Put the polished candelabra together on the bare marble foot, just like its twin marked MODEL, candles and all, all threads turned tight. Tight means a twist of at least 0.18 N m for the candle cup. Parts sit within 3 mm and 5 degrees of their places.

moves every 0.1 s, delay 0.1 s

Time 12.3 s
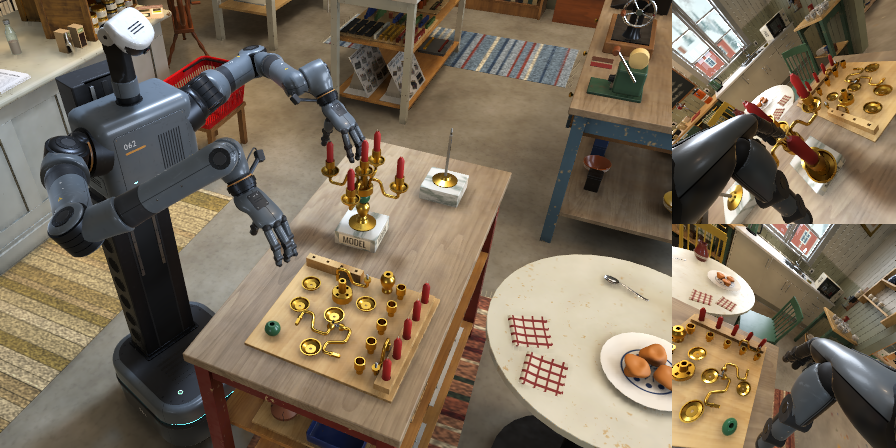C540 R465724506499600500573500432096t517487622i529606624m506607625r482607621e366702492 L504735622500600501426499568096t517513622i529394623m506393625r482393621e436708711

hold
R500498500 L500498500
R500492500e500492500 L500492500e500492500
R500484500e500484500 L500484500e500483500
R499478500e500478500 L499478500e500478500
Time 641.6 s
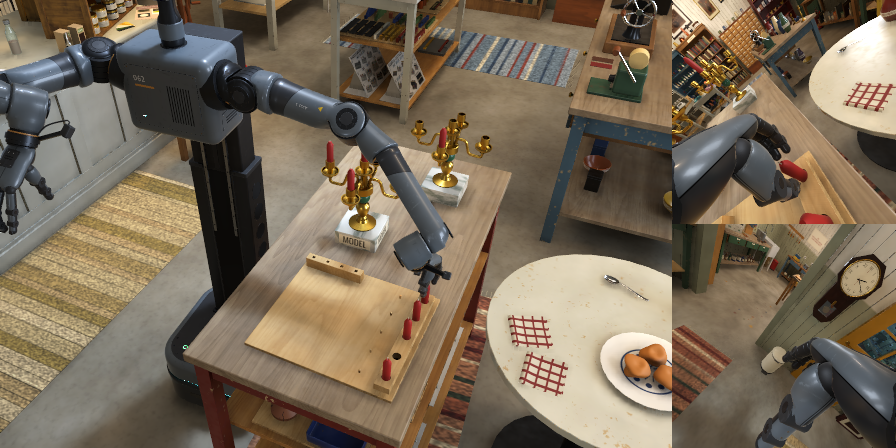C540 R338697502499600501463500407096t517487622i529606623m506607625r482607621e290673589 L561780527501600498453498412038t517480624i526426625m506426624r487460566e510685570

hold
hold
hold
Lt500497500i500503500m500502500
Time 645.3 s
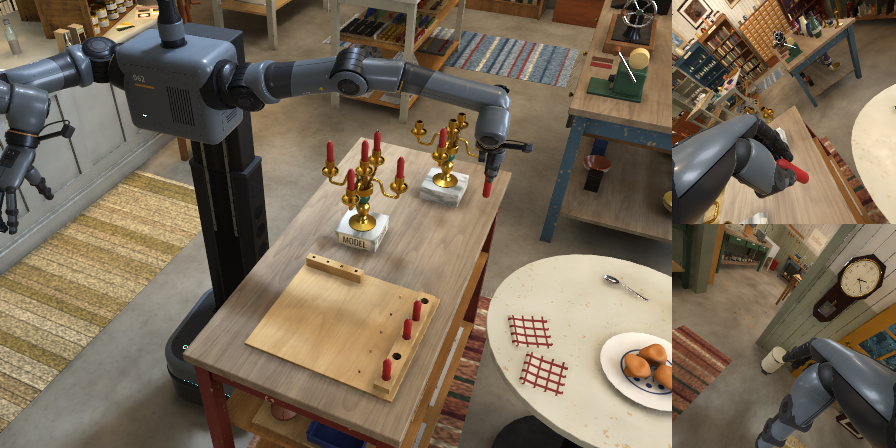C540 R338697502499600501463500407096t517487622i529606623m506607625r482607621e290673589 L605723576501600498467499405011t517467623i525441625m506439624r487458557e511656581

L508480557500496500500
L500480557500496500500
L494481557501496499500
L488481557501496499500
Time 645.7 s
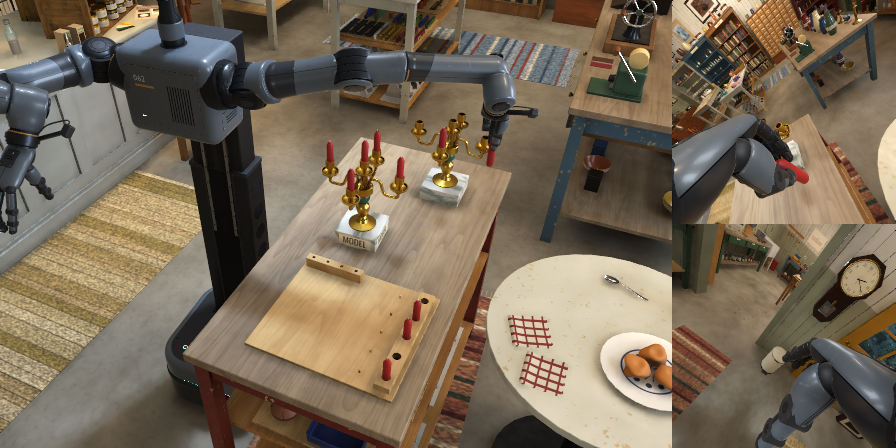C540 R338697502499600501463500407096t517487622i529606623m506607625r482607621e290673589 L610715601501600498473499404011t517467623i525441625m506439624r487458557e512655583

L484482557500496500500
L482483557500496500500
L482485557501496500500
L482488555501496500500
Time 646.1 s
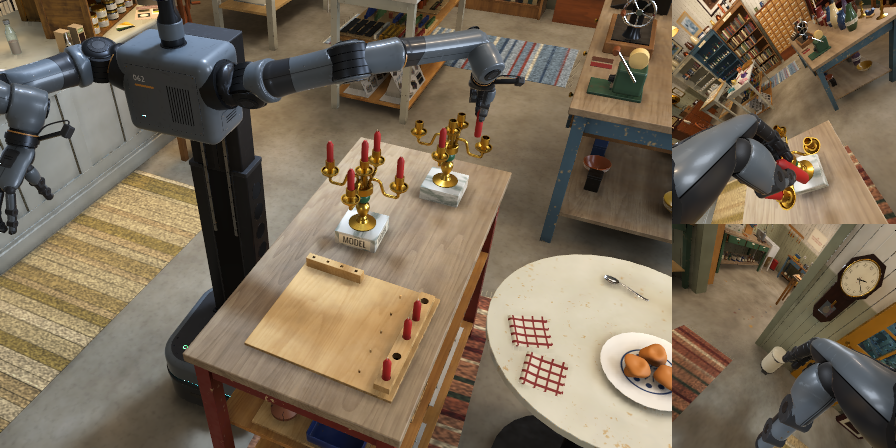C540 R338697502499600501463500407096t517487622i529606623m506607625r482607621e290673589 L604707627501600499479499402011t517467623i525441625m506439624r487458557e509650582

L483493553500497500500
L485501547500498500500
L487509539501498500500
L491516528
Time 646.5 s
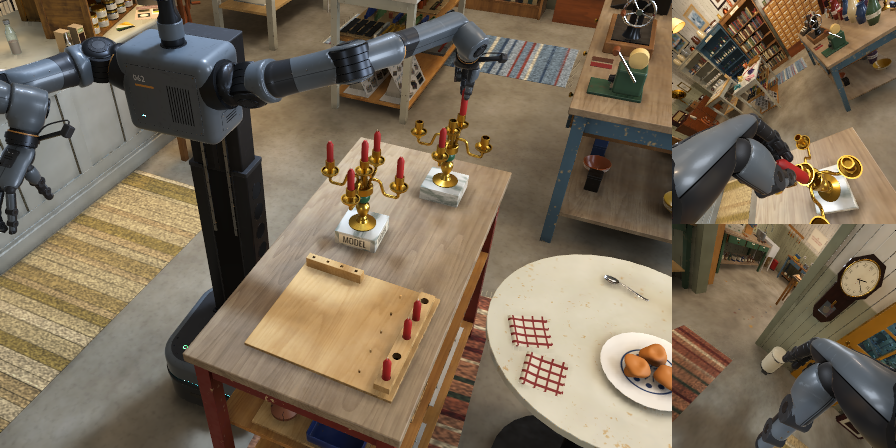C540 R338697502499600501463500407096t517487622i529606623m506607625r482607621e290673589 L598704650501600499483499401011t517467623i525441625m506439624r487458557e511652584

L494519518
L497518508
L499514503
L500507500
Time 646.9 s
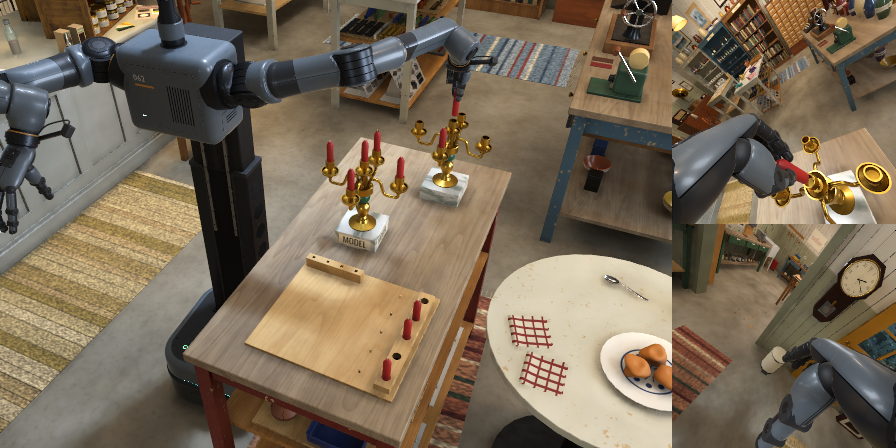C540 R338697502499600501463500407096t517487622i529606623m506607625r482607621e290673589 L595711659501600500484500401011t517467623i525441625m506439624r487458557e513655586

hold
Lt502488497r500499500
L499500500
L500500500499500500500
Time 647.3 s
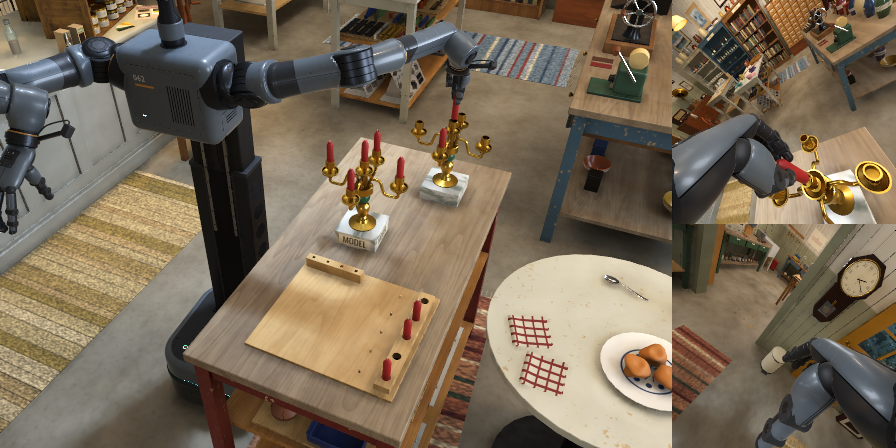C540 R338697502499600501463500407096t517487622i529606623m506607625r482607621e290673589 L595713659501600500484501401011t517467623i525441625m506439624r486458557e513655587

L500500500
hold
hold
L500501500
L499503500
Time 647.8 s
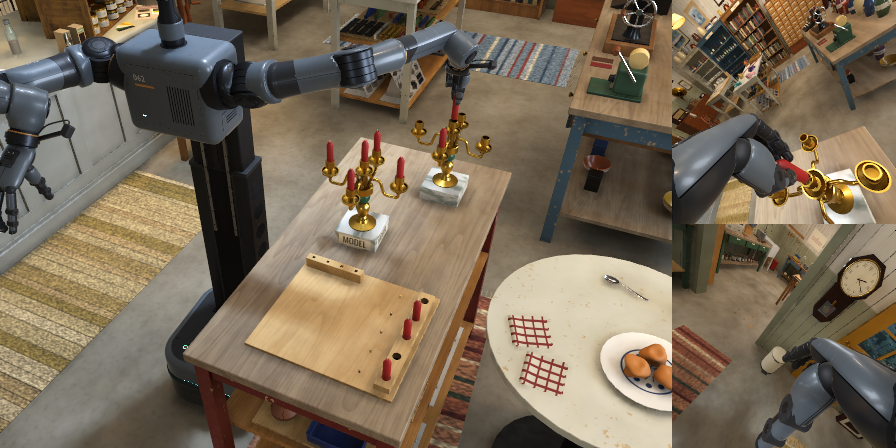C540 R338697502499600501463500407096t517487622i529606623m506607625r482607621e290673589 L595713659501600499484500401011t517467624i525441625m506439624r486457557e513655587

L499506500
L500507500
L500508501
L500508501
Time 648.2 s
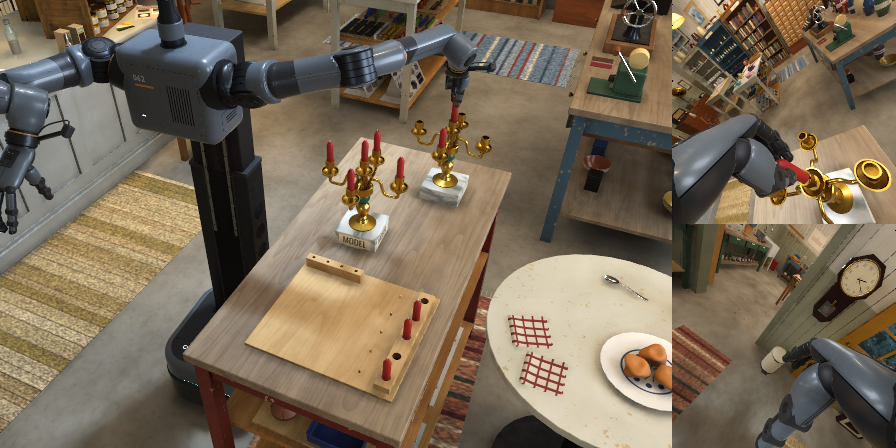C540 R338697502499600501463500407096t517487622i529606623m506607625r482607621e290673589 L595716659501600499484500401011t517467624i525441625m506439624r486457557e513656587

L499509500
L499510500
L500508500
L500506500
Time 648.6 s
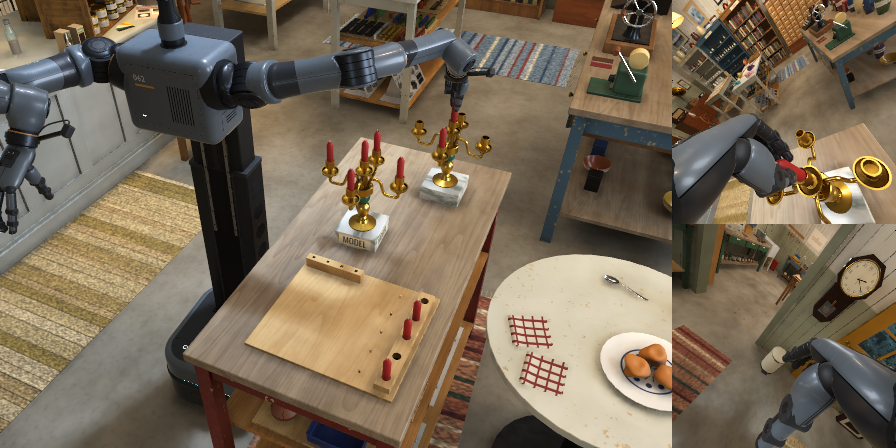C540 R338697502499600501463500407096t517487622i529606623m506607625r482607621e290673589 L595720659501600499484500401011t517467624i525441625m506439624r486457557e514656587

hold
hold
L500501500t502489497i500506498m500506498
L500500500t501495499i500503499m500503499
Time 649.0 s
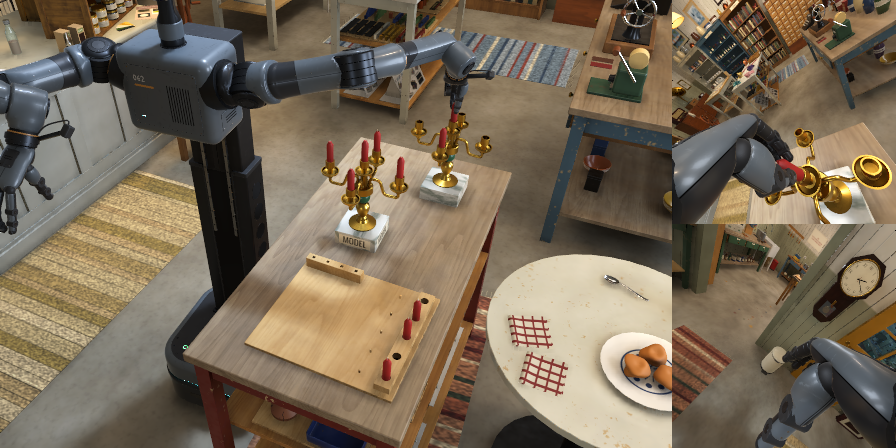C540 R338697502499600501463500407096t517487622i529606623m506607625r482607621e290673589 L595721659501600500484500401011t517467624i525441625m506439624r486457557e514657587

Lt500501500i500499500m500499500
hold
L500499501t500502500i500498500m500498500
L500497501t500502500i500498500m500498500
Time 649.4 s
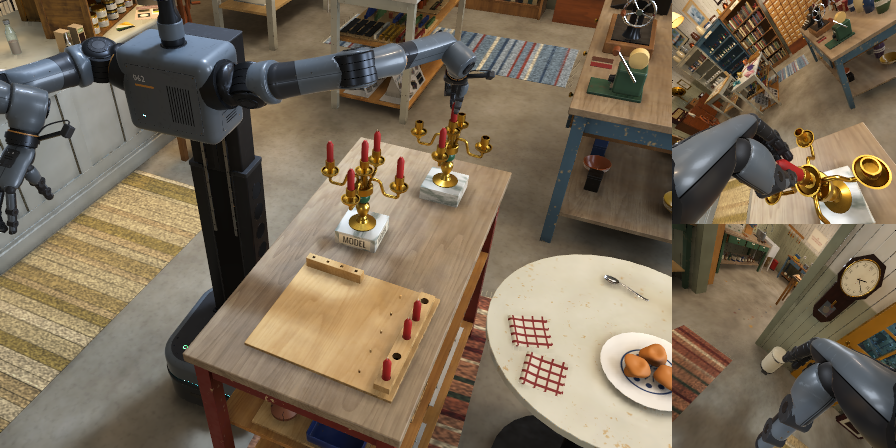C540 R338697502499600501463500407096t517487622i529606623m506607625r482607621e290673589 L595721659501600499484500401014t517469624i525440625m506438624r486457557e514657587

L500490500t500504500i500496500m500496500
L500481499t500508500i501489500m500491500r500502504
L499471497500499500500t500510500i501488500m500490500r500501505
L498465491500498500500m500493500r500501505
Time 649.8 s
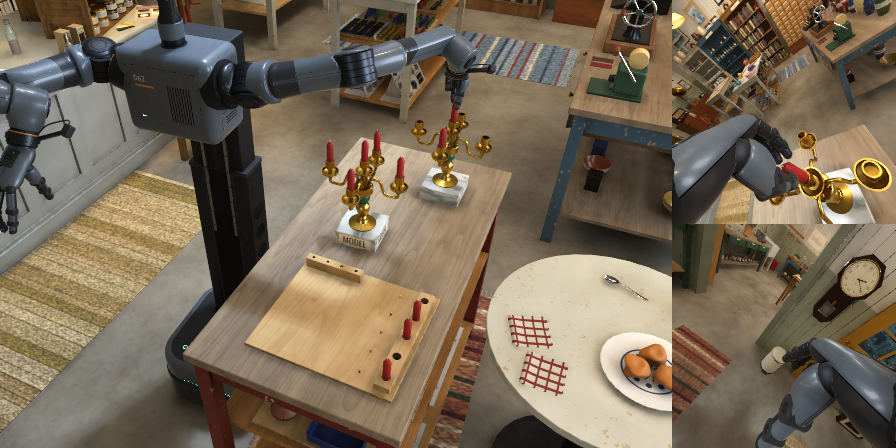C540 R338697502499600501463500407096t517487622i529606623m506607625r482607621e290673589 L595715659501600499485500401026t517475624i525433625m506431625r487458559e513656587

L493475471500494500500r500501506
L489491451500489500500
L487504441500483500500r500501504
L487511439500479500500
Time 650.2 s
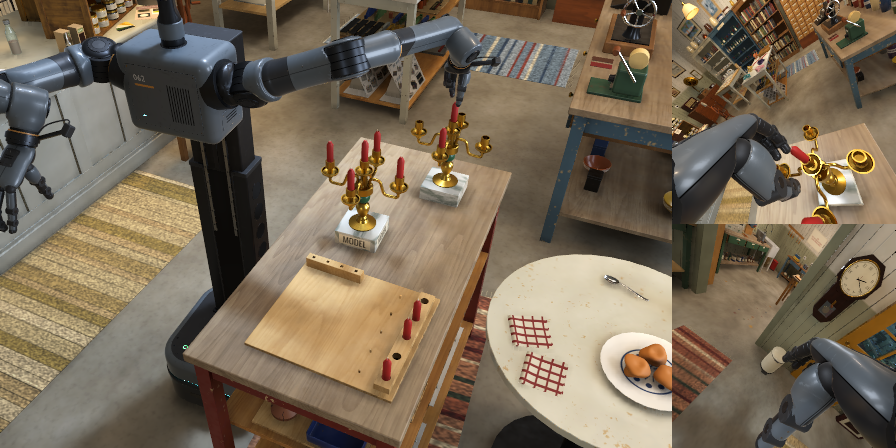C540 R338697502499600501463500407096t517487622i529606623m506607625r482607621e290673589 L591707644502600499497499400038t517481624i526426625m506426625r487459565e508648581

L488515441500475501500
L488516444500472501500
L488517445500471501500
L488518444499471501500
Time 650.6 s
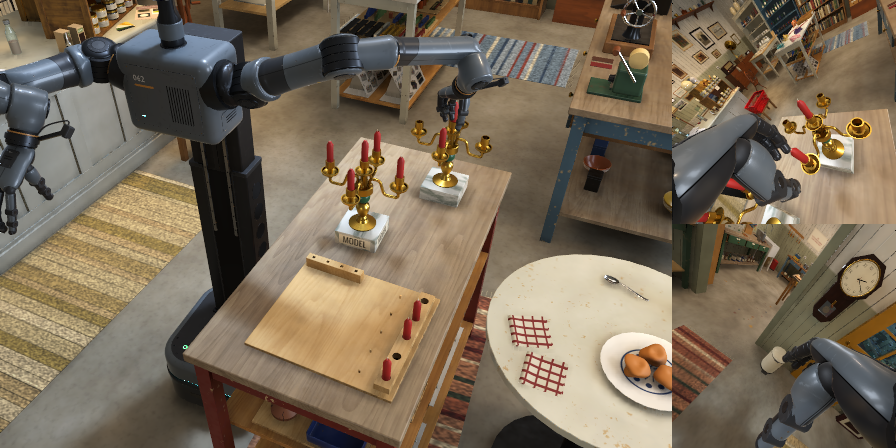C540 R338697502499600501463500407096t517487622i529606623m506607625r482607621e290673589 L585713619503600500534499406038t517481624i526426625m506426625r487460566e505645577

L487518443499471501500
L487518443499471501500
L487518444499470501500
L487518444499470500500
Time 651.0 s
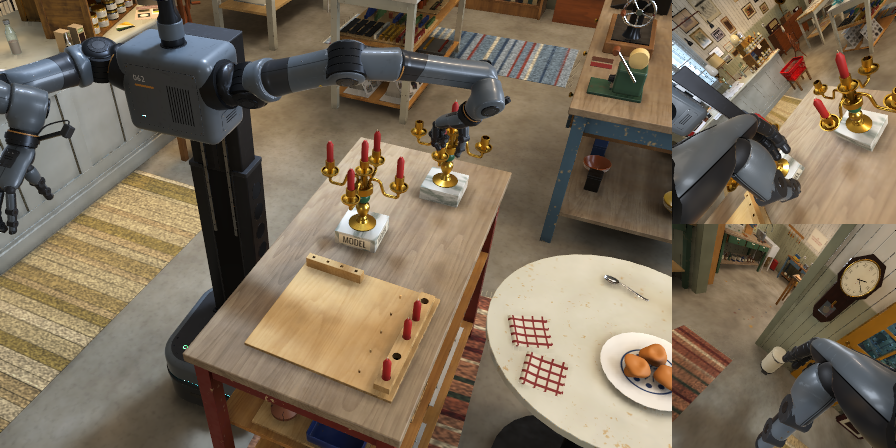C540 R338697502499600501463500407096t517487622i529606623m506607625r482607621e290673589 L578720594503600500571498430038t517481624i526426625m506426625r487460566e508650579

L487518444499471500500
L486518444499471501500
L484517444499471501500
L484517444499471500500
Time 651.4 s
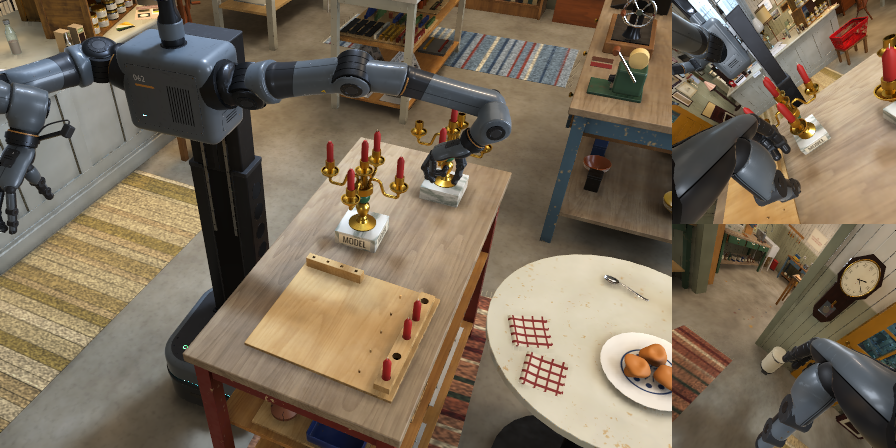C540 R338697502499600501463500407096t517487622i529606623m506607625r482607621e290673589 L572728570503600500595498467038t517481624i526426625m506426625r487460566e512657581

L484517445499470500500
L482518445499470501500
L481517445499471500500
L481517445499471500500
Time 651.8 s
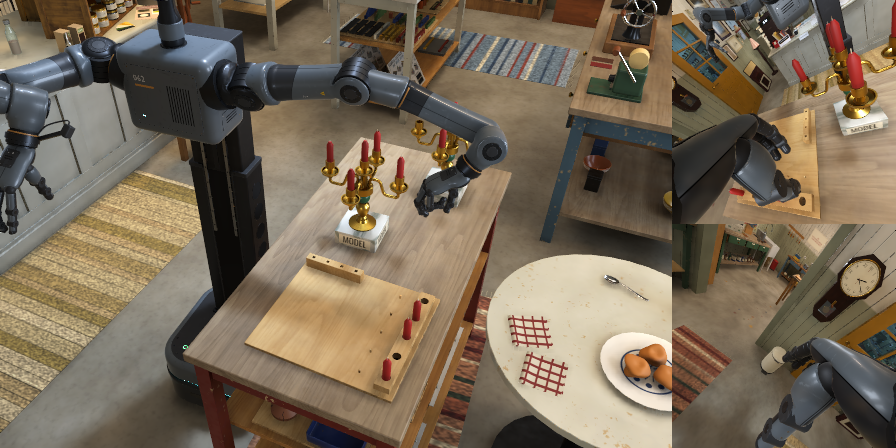C540 R338697502499600501463500407096t517487622i529606623m506607625r482607621e290673589 L564735547502600501599498511038t517481624i526426625m506426625r487460566e513662581

L480517445498470500500
L480517445498470500500
L480516446499470500500
L479516446499470500500
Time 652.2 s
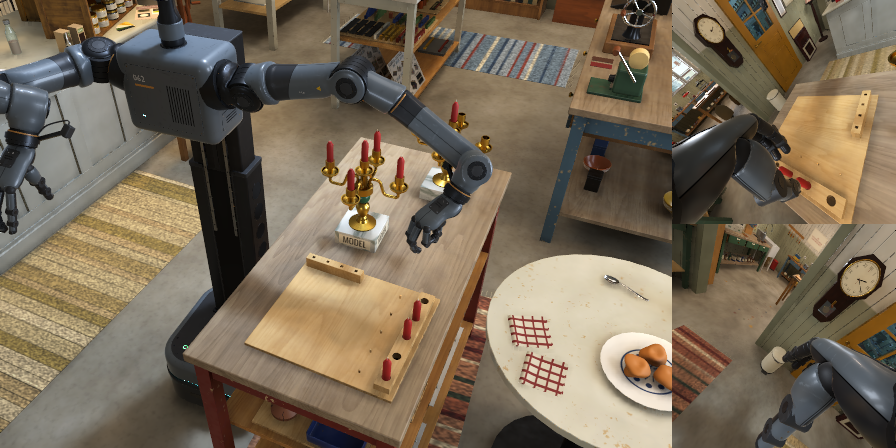C540 R338697502499600501463500407096t517487622i529606623m506607625r482607621e290673589 L555742524502600501585498553038t517481624i526426625m506426625r487460566e511660578

L479516445499471500500
L479517446499471500500
L479517445498470499500
L479517445498471499500
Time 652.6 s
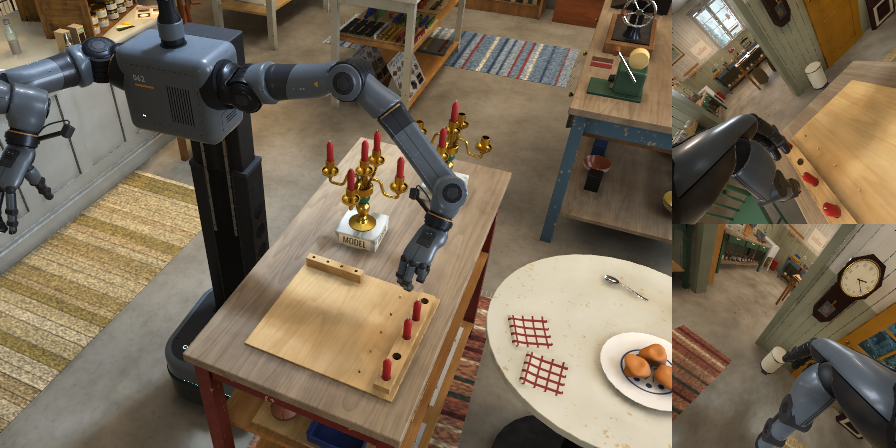C540 R338697502499600501463500407096t517487622i529606623m506607625r482607621e290673589 L546749501501600501554499584038t517481624i526426625m506426625r487460566e510659576

L479519447499475500500
L480520449499478500500
L483520454499483500500
L485519460498488500500
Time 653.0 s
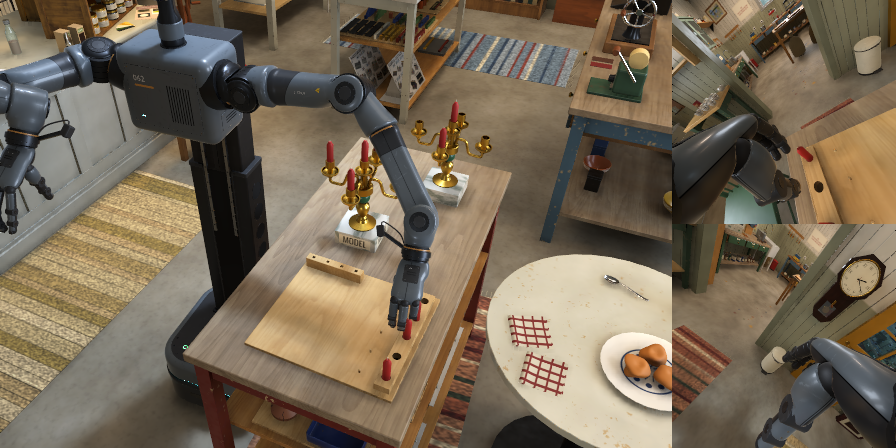C540 R338697502499600501463500407096t517487622i529606623m506607625r482607621e290673589 L537757480500600500520500598038t517481624i526426625m506426625r487460566e511667574

L488519469498492499500
L491518478499495499500
L493516487
L496513494
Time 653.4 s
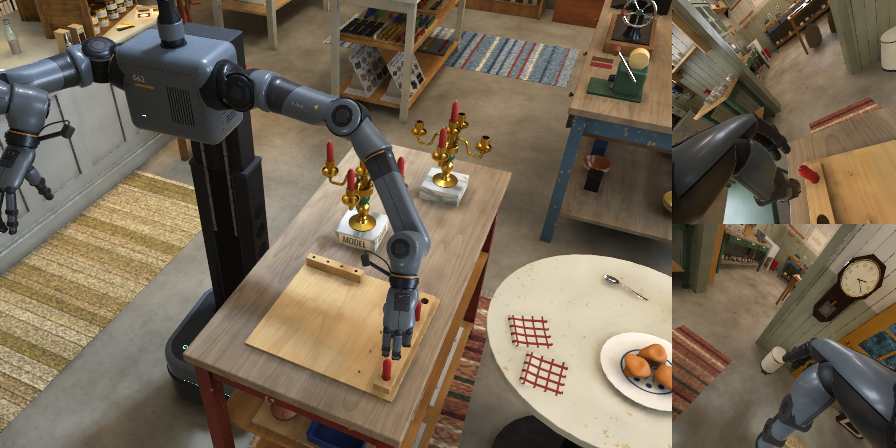C540 R338697502499600501463500407096t517487622i529606623m506607625r482607621e290673589 L532765468500600499510501600038t517481624i526426625m506426625r487460566e509680567

L499507498
hold
hold
hold
L499505500
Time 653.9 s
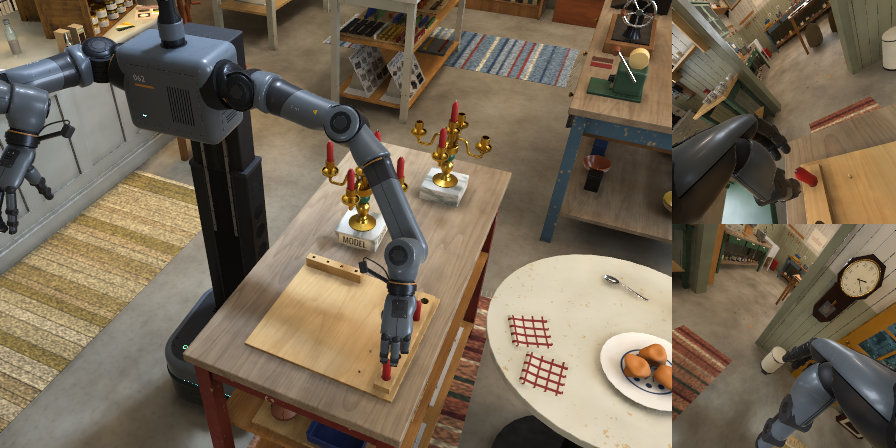C540 R338697502499600501463500407096t517487622i529606623m506607625r482607621e290673589 L532768467500600499509501600038t517481624i526426625m506426625r487460566e508683565

L499511500500499500500
L499518500
L499521500
L499520500
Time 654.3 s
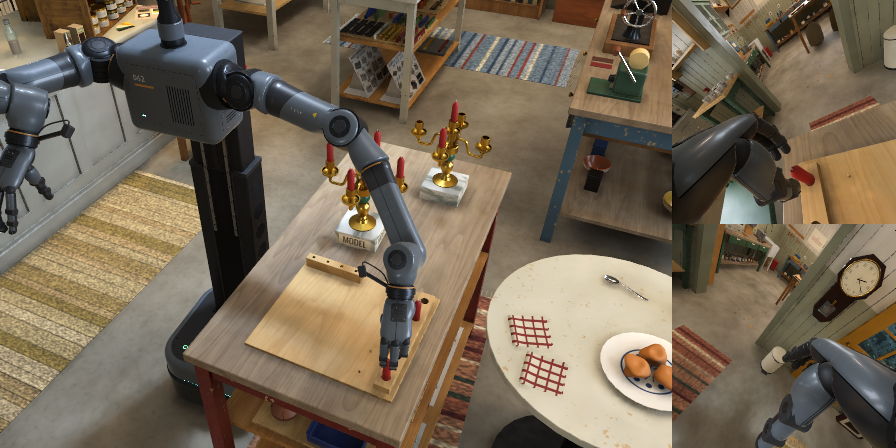C540 R338697502499600501463500407096t517487622i529606623m506607625r482607621e290673589 L532773467500600499509501600038t517481624i526426625m506426625r487460566e507687565

L500517500
L500512500
L499508501
L499504501
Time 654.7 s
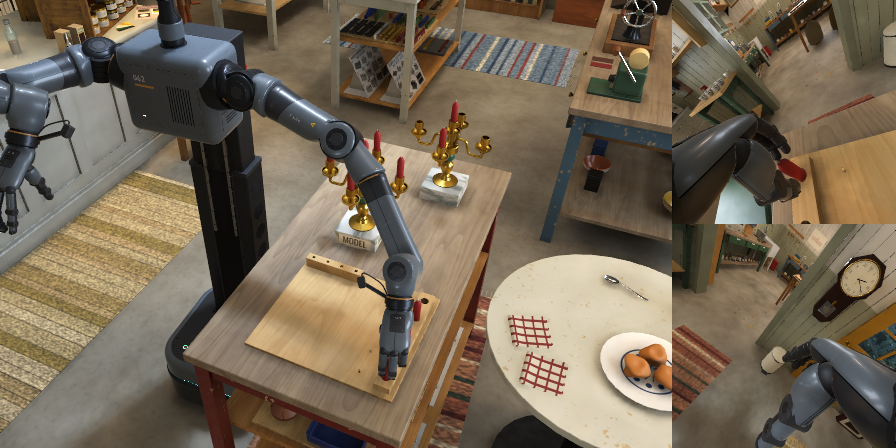C540 R338697502499600501463500407096t517487622i529606623m506607625r482607621e290673589 L532780467500600499509501600038t517481624i526426625m506426625r487460566e505694563

L500501500
hold
hold
Lt500496500i500503500m500503500
Lt500494500i499506500m500505500
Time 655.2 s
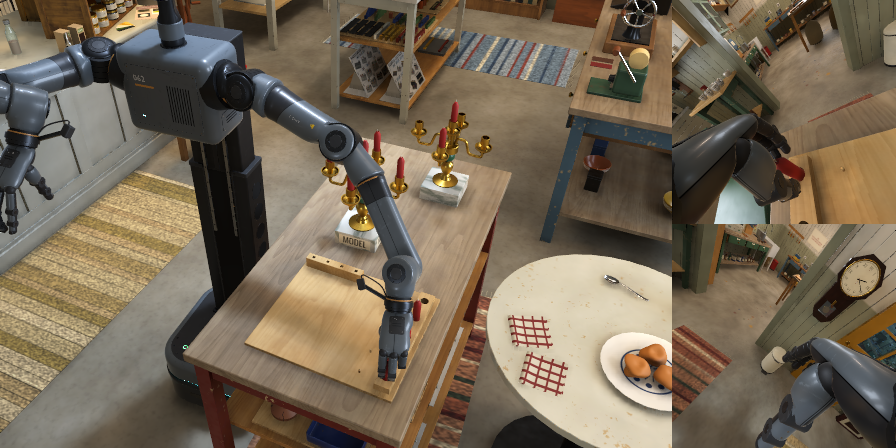C540 R338697502499600501463500407096t517487622i529606623m506607625r482607621e290673589 L531781467500600499509501600038t517481624i526426625m506426625r487460566e504695563

Lt500494500m500505500
Lt500495500i499506500m500505500
Lt500495500i499506500m500505500
Lt500495500i499506500m500505500
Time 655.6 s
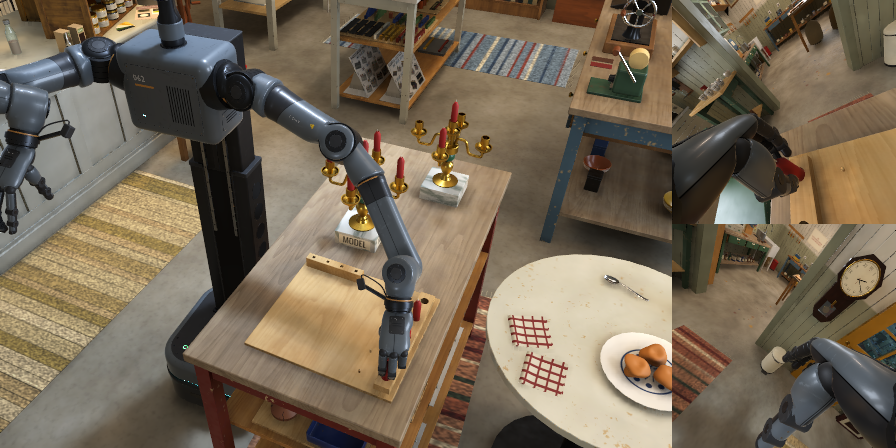C540 R338697502499600501463500407096t517487622i529606623m506607625r482607621e290673589 L531781467500600499509501600025t517474624i525433625m506432625r487460566e504694563

Lt500495500i499506500m500505500
Lt500495500i499506500m500505500
Lt500495500i499506500m500505500
Lt500500499i500501500m500505500
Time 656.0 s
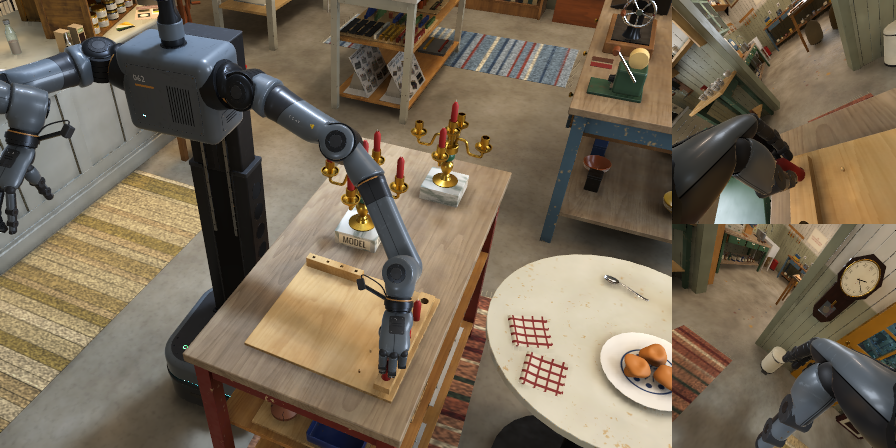C540 R338697502499600501463500407096t517487622i529606623m506607625r482607621e290673589 L531781467501600499509501600014t517470624i525439625m506438625r487460566e504694563

Lt500496499i500503499m500501500
Lt501490497i500505498m500502498r500500499
Lt501487497i499507498m500503498r500500497
hold
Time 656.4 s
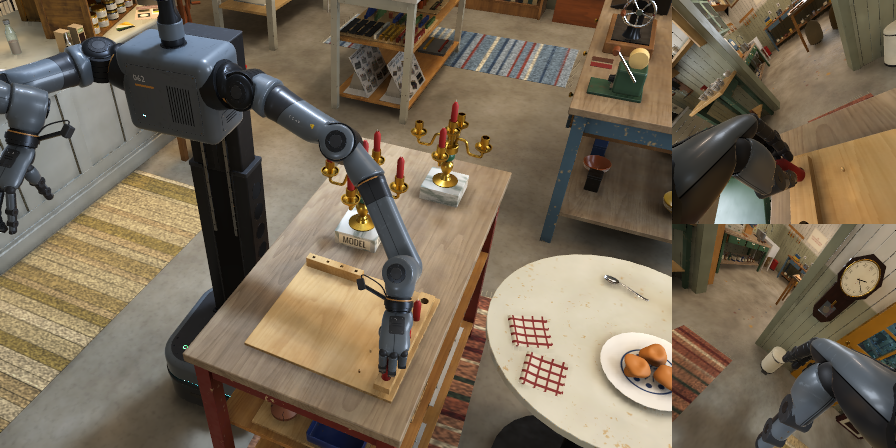C540 R338697502499600501463500407096t517487622i529606623m506607625r482607621e290673589 L531781467501600499509501600012t517469624i525441625m506439625r487460566e504694563

L500498500r500500497
L500490500t501490497m500504498r500500497
L500480500
L500468501r500500497
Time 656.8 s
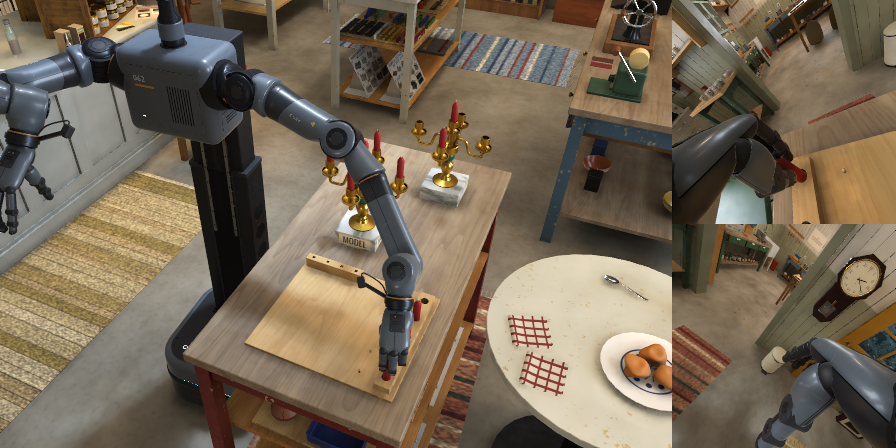C540 R338697502499600501463500407096t517487622i529606623m506607625r482607621e290673589 L531778467501600499509501600012t517468624i525441625m506439624r487460562e505693564

L502458503500499500500
L507450510501497500500t502489497r500500497
L512446517501495501500t502488497i499508497m500505498
L518448526501493502500t502486496r500499498
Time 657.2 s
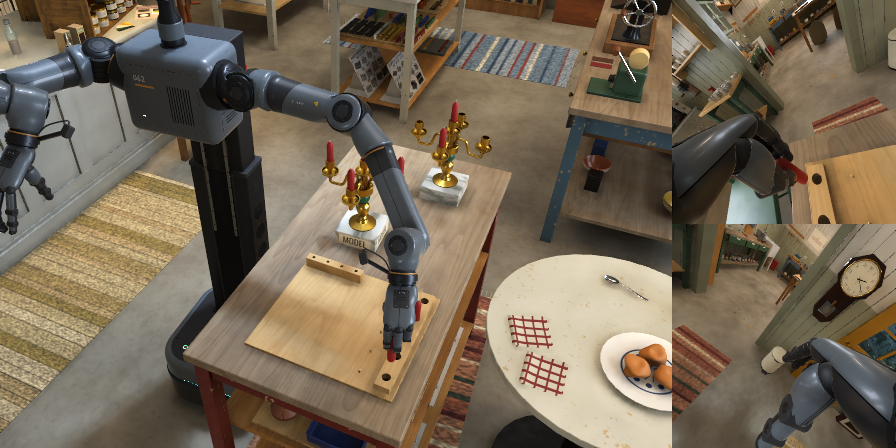C540 R338697502499600501463500407096t517487622i529606623m506607625r482607621e290673589 L534759469501600499505501600012t517468624i525441625m506440624r487460559e509677568

L524455535503491504500m500506498
L529465541504490506500r500499499
L533473544505490508500r500499499
L536480547506489509500i499508497r500499499
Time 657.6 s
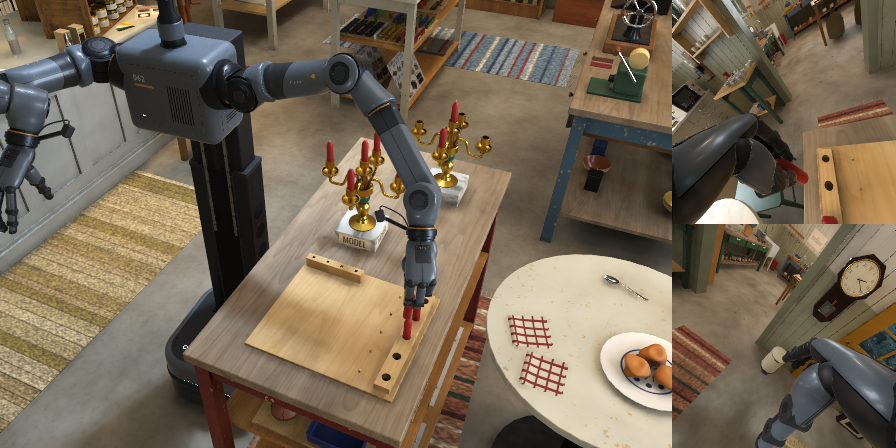C540 R338697502499600501463500407096t517487622i529606623m506607625r482607621e290673589 L545741485494600503492497600011t517468624i525441625m506440624r487459557e509655575

L538485549507489509500
L539488549508489509500
L538489550508489510500
L537489550508490509500
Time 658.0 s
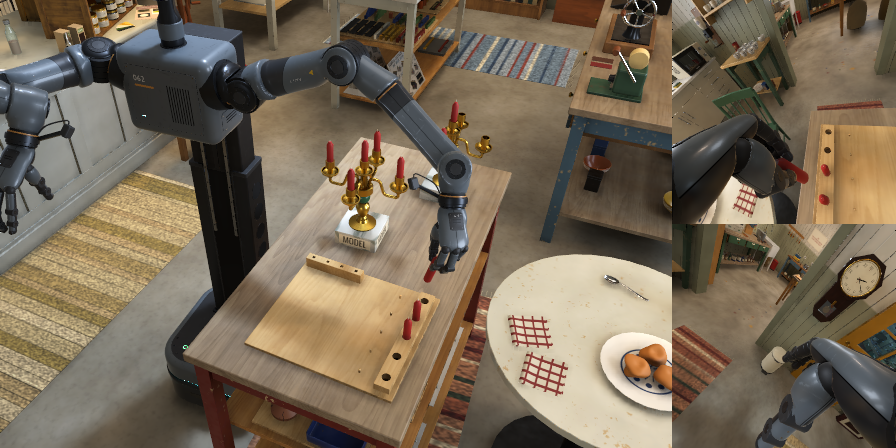C540 R338697502499600501463500407096t517487622i529606623m506607625r482607621e290673589 L561735506480597511477485596011t517468624i525441625m506440624r486458557e507649578

L537489550509490508500
L536488550509490507500
L534489551508490505500
L532489552507490502500
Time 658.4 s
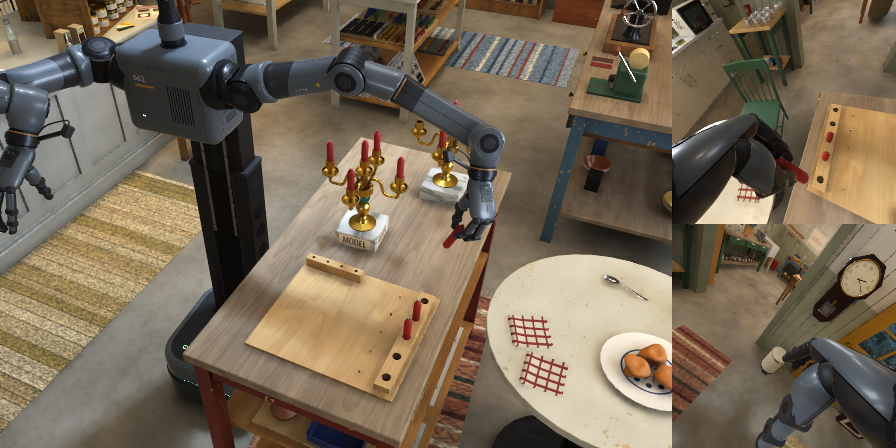C540 R338697502499600501463500407096t517487622i529606623m506607625r482607621e290673589 L577729528466592518465470589011t517468624i525441625m506440624r486458557e510655579

L530488554506490500500
L527488555505490497500
L524488556504490495500
L521487558503490493500
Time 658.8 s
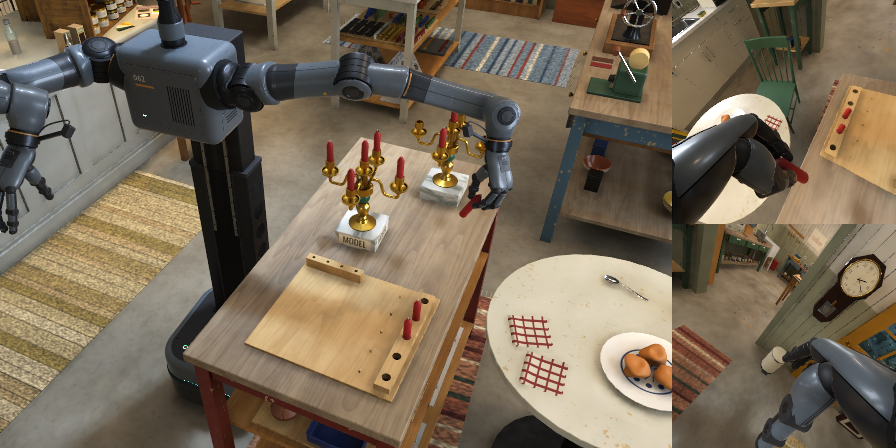C540 R338697502499600501463500407096t517487622i529606623m506607625r482607621e290673589 L590724551465591520452464580011t517468624i525441625m506440624r486458557e513659582

L519487558502490492500
L517487559501490490500
L515488561500489488500
L513488561499489488500
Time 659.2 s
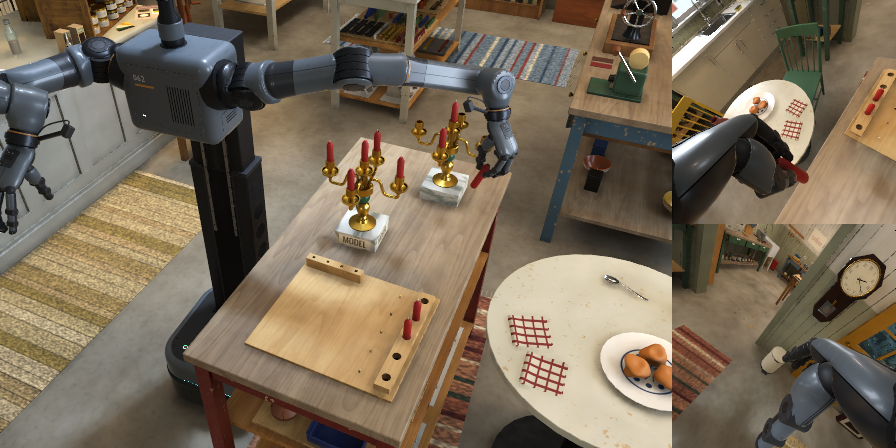C540 R338697502499600501463500407096t517487622i529606623m506607625r482607621e290673589 L600719576474595516436471571011t517468624i525441625m506440624r486458557e512655583

L512488561498489488500
L512488561498489489500
L512489561498489490500
L512490561498489491500
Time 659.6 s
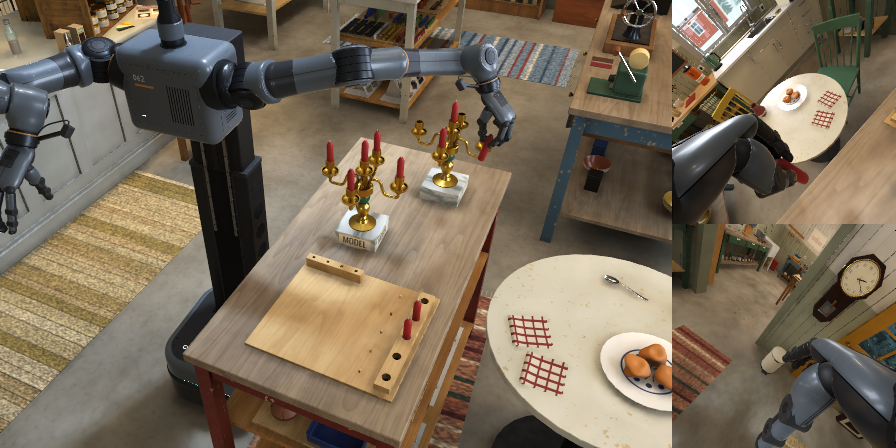C540 R338697502499600501463500407096t517487622i529606623m506607625r482607621e290673589 L606713603489599509421486559011t517468624i524442624m506440625r486458557e512654584

L512491561499490493500
L513494559499491495500
L513499557499492497500
L511506551500494498500
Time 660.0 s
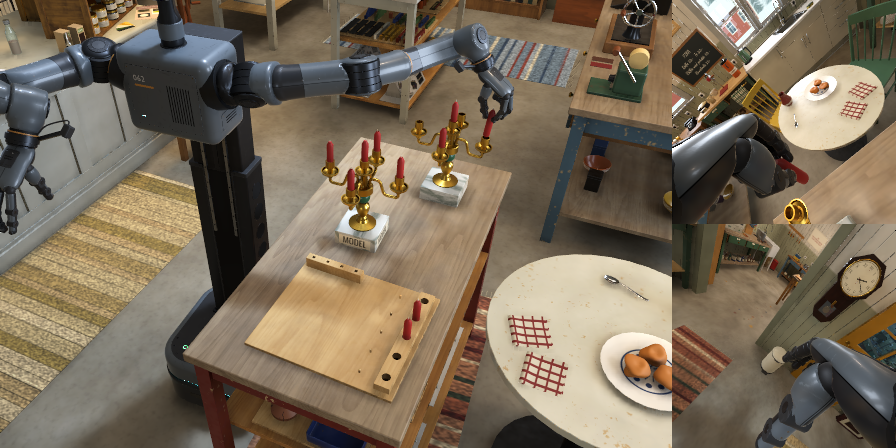C540 R338697502499600501463501407096t517487622i529606623m506607625r482607621e290673589 L613710629497600505412495547011t517468624i524442624m506440625r486458557e517664595

L509513542500495499500
L506519529
L504522518500498500500
L502520508
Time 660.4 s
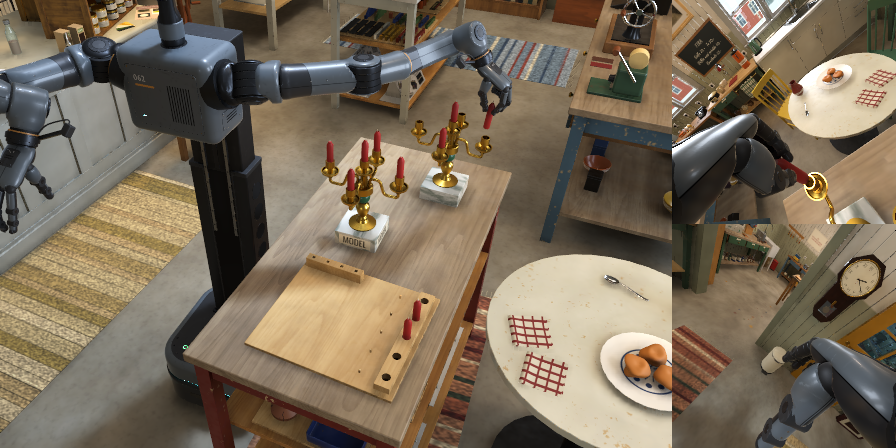C540 R338697503499600501463500407096t517487622i529606623m506607625r482607621e290673589 L617716645497600505409496542011t517468624i524442624m506440625r486458557e519673614

L501515502
L500508500
L500503500
hold
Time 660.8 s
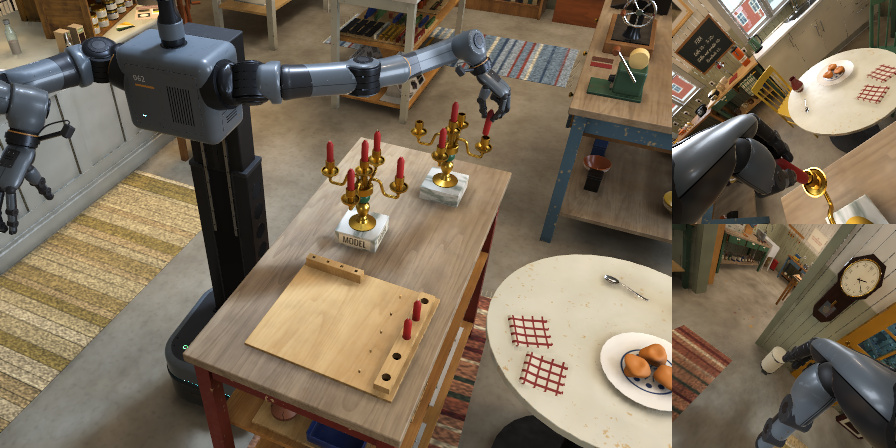C540 R338697502499600501463500407096t517487622i529606623m506607625r482607621e290673589 L617722646498600505409496541011t517468624i524442624m506440625r486458557e519676617

hold
hold
Lt503486496i499506498m500507497r500499500
L500500500500500499500
L500502499499500498500
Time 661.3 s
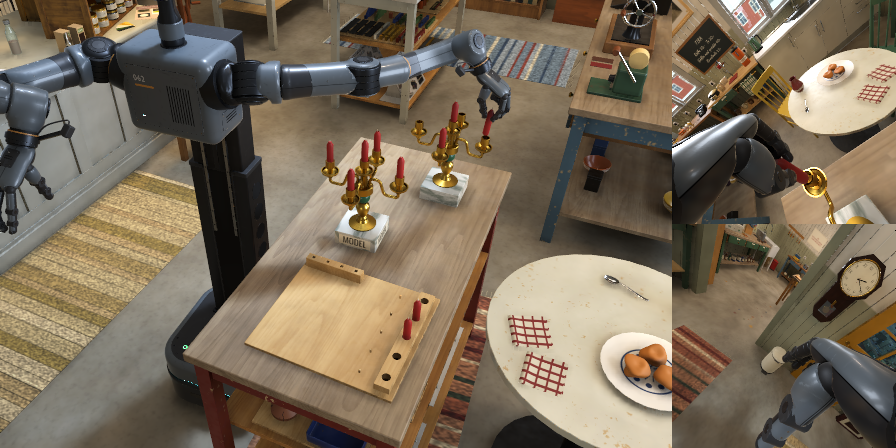C540 R338697502499600501463500407096t517487622i529606623m506607625r482607621e290673589 L617722646498600505409496541011t517468624i524442624m506440625r486457557e519676617

L500505498499500497500
L500507498
L499508499
L499508500
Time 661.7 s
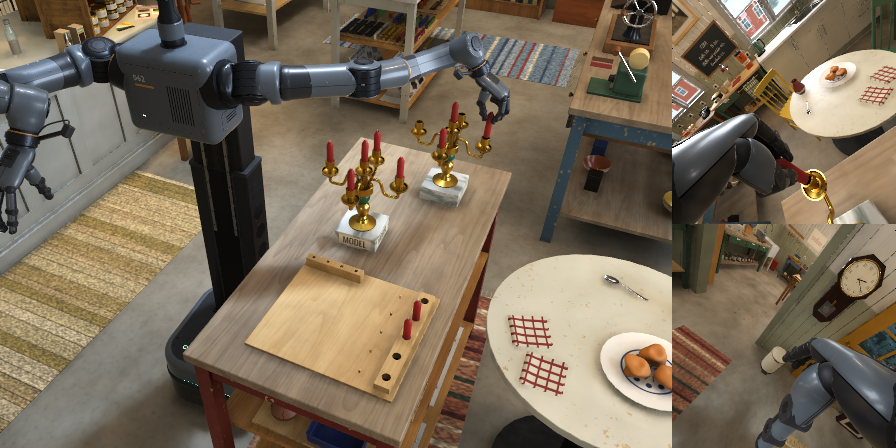C540 R338697502499600501463500407096t517487622i529606623m506607625r482607621e290673589 L618723646501600504409499541011t518468624i525442625m506440624r486457557e519676614

L500508501
L500509502
L500510502
L500508501
